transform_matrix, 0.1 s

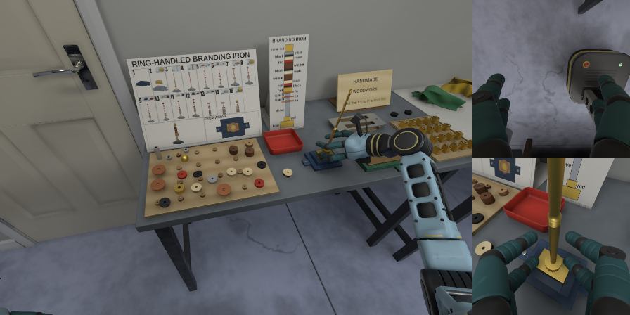R 571 -402 846, 72 41 -56, 49 -87 0, 33, tips 19 -24 131, 19 25 131, -19 24 131, -19 -25 131. L 251 369 789, 0 0 -100, 0 -100 0, 112, tips 19 66 131, 19 -66 131, -19 -66 131, -19 66 131. Base. Head -12 45. Camera 130 -17 1302, 69 -15 -71, -21 -98 0
right matrix: 0.490 0.489 0.722 0.571 0.274 -0.872 0.406 -0.402 0.828 -0.001 -0.561 0.846; gripper: 0.033; thumb: 0.019 -0.024 0.131; index: 0.019 0.025 0.131; middle: -0.019 0.024 0.131; ring: -0.019 -0.025 0.131
left matrix: 1.000 0.000 -0.001 0.251 0.000 -1.000 -0.002 0.369 -0.001 0.002 -1.000 0.789; gripper: 0.112; thumb: 0.019 0.066 0.131; index: 0.019 -0.066 0.131; middle: -0.019 -0.066 0.131; ring: -0.019 0.066 0.131
base: 0.000 0.000 0.000
head: -0.208 0.784

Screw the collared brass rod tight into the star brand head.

right matrix: 0.273 0.857 0.437 0.570 0.454 -0.515 0.727 -0.404 0.848 -0.001 -0.530 0.850; thumb: 0.019 -0.025 0.131; middle: -0.019 0.025 0.131
left matrix: 1.000 0.000 -0.001 0.251 0.000 -1.000 -0.001 0.369 -0.001 0.001 -1.000 0.789
